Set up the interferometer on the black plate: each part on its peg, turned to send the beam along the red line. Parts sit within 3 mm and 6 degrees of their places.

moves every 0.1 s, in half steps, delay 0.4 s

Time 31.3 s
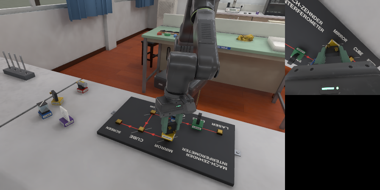C532 R527604362500600500406500466038e553489430

R498496504
hold
R497498503
hold
R500498503
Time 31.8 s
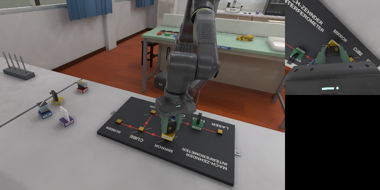C532 R526604362500600500406500465038e552489430

hold
R500500503
R500504503
R498508501
R500508503
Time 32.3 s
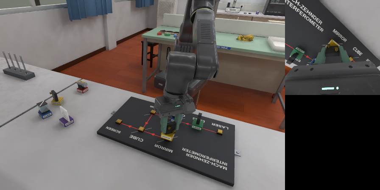C532 R526604362500600500406500465038e552489430

R500508503
R500510503
R500510503
R498510501
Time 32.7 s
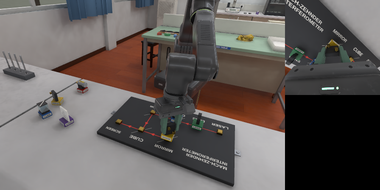C532 R526606361500600500406500465038e552490430

R498506501
R498504501
R500502503
R500502503
